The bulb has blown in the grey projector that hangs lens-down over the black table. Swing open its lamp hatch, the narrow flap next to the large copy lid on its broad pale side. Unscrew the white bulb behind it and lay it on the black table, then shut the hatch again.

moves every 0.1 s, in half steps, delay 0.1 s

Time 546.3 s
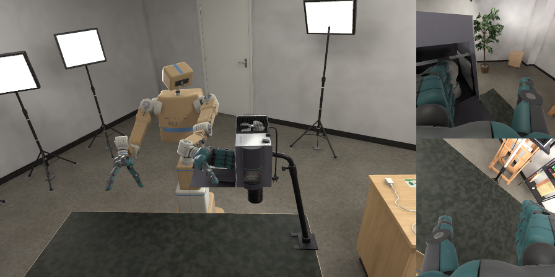C528 R350754591506574433415469458157t500404681i543593684m514593684r486593684l457593684e336757700 L499698531575517436435500424156t500596681i543406684m514406684r486406684l457406684e471703653

L499494502500508500500
L493496510
L489498517
L495496530498492499500
L507496543498484499500
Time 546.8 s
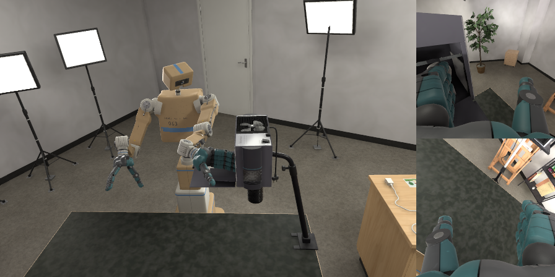C528 R350754591506574433415469458157t500404681i543593684m514593684r486593684l457593684e336757700 L497698528572517433432500427156t500596681i543406684m514406684r486406684l457406684e471703653

L524494547500482500500
L539498543500484500500
L542498530500488500500
L534498518
L517494511500500500500
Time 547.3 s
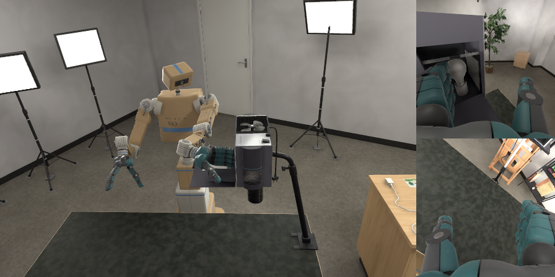C528 R350754591506574433415469458157t500404681i543593684m514593684r486593684l457593684e336757700 L502698535581516443442500418156t500597681i543406684m514406684r486406684l457406684e471703653

L505498511500502500500
hold
L501496513
hold
hold
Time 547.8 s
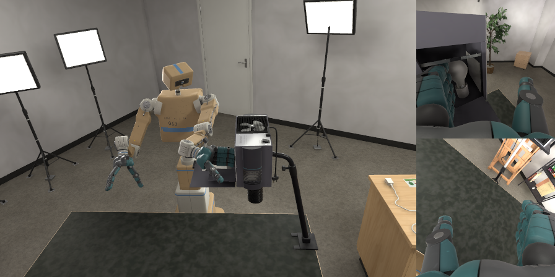C528 R350754591506574433415469458157t500404681i543593684m514593684r486593684l457593684e336757700 L504698535581516443442500418156t500597681i543406684m514406684r486406684l457406684e472703653

L507496514
L510496514
L502496508500504500500
L491496503500508500500
L486496500500508500500
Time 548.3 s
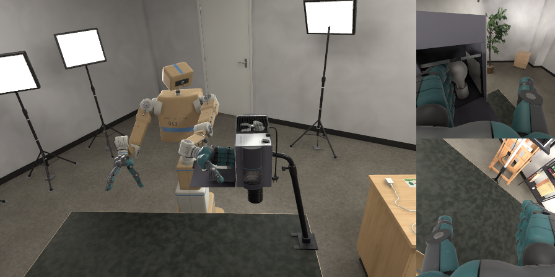C528 R350754591506574433415469458157t500404681i543593684m514593684r486593684l457593684e336757700 L504698534580516442441500419156t500596681i543406684m514406684r486406684l457406684e472703653

L487496498499508502500
L489496498499510502500
L492498497500510500500
L497498498500510500500
L497496501500510500500
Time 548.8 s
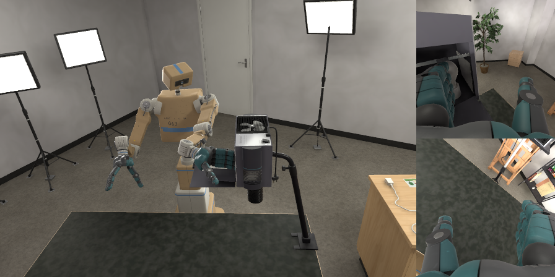C528 R350754591506574433415469458157t500404681i543593684m514593684r486593684l457593684e336757700 L500698530575517436435500424156t500596681i543406684m514406684r486406684l457406684e471703653

L494498506
L490496512
L494494527498494499500
L507498540500486500500
L523494544500482500500
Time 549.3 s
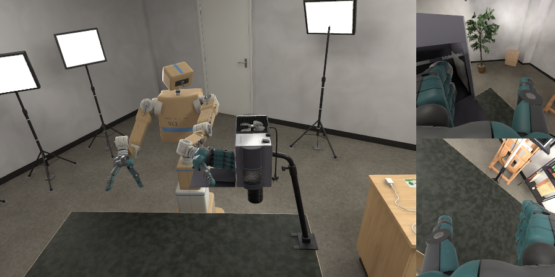C528 R350754591506574433415469458157t500404681i543593684m514593684r486593684l457593684e336757700 L497698530574516435434500425156t500597681i543406684m514406684r486406684l457406684e470703653

L536496543500482500500
L540498531
L534498518
L522498510
L509496508
